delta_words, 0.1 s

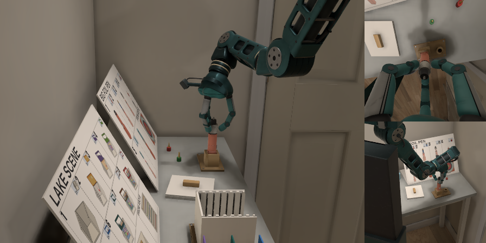R 104 379 1134, -1 100 0, 61 1 79, 31, tips 0 -24 152, 21 12 153, -20 12 152. Base. Camera 511, 1 31 95, 100 -3 0

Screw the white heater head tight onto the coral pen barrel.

R tipaway 0 close 6t500504500i495497499m504498500 B500500500
